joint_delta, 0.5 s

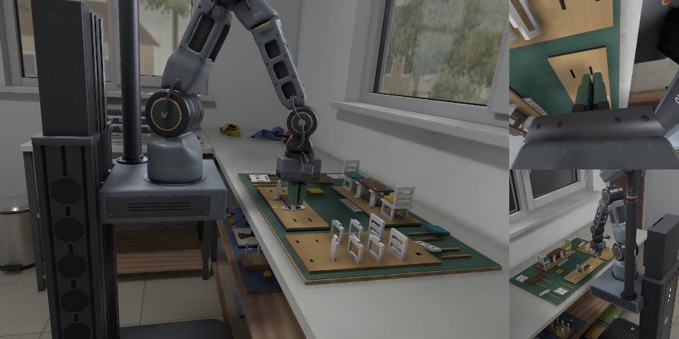R joints 24 17 136 -1 27 67, 344 -128 87, 0 -1 -100, -100 0 0, 5. Torso joints 465. Base. Camera 49 -905 372, 23 94 -26, 97 -22 6

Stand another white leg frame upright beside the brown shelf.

R360506528508468633495 B500500500
